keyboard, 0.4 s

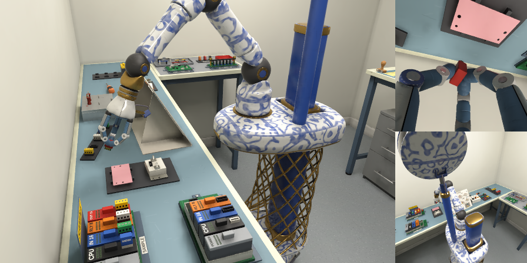R -272 458 836, -37 89 -27, 17 -22 -96, 6, tips 0 -15 146, 5 7 143, -5 7 143. Base. Camera 578, 0 45 89, 100 0 0

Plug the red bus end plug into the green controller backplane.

> d88 s74 q4 l3 z25
